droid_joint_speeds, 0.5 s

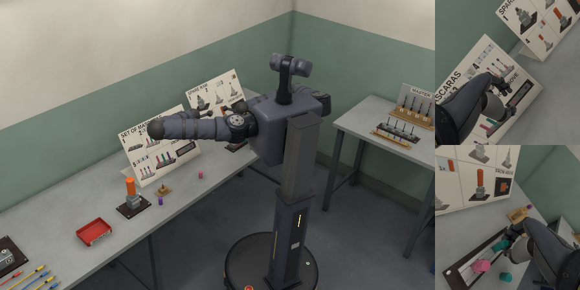R joints 73 19 -98 101 42 -105 129, 504 -75 96, 1 0 -100, 71 -71 1, 5, tips 10 36 123, 24 61 126, 6 50 122, -10 43 56, -22 42 51. L joints 104 72 -123 129 43 -56 75, 468 280 170, 0 -1 -100, -100 0 0, 31, tips 15 -24 125, 24 -70 125, 7 -70 125, -10 -41 66, -22 -39 60. Torso joints 725. Base. Camera -1286 996 1494, 72 -36 -59, -45 -89 0

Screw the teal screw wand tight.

[0.00, 0.01, 0.01, 0.01, 0.00, 0.00, 0.00, 0.67, 0.006, -0.019, 0.002, 0.000, 0.017, 0.000, 0.002, 0.047, 0.005, 0.000, -0.005, 0.015, 0.001, -0.003, 0.012, 0.00, 0.00, 0.00, 0.01, 0.00, -0.01, 0.00, 0.68, 0.000, 0.000, 0.000, 0.000, 0.000, 0.000, 0.000, 0.000, 0.000, 0.000, 0.000, 0.000, 0.000, 0.000, 0.000, 0.000, 0.000, 0.000, 0.000]
